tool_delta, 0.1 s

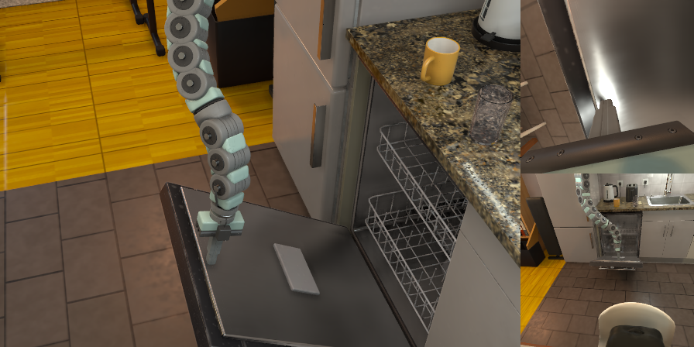R -125 1312 1129, -22 97 -13, 93 25 27, 0. Base. Camera 1811, 0 67 74, 100 0 0

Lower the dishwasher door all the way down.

R501499502501500500500 B500500500
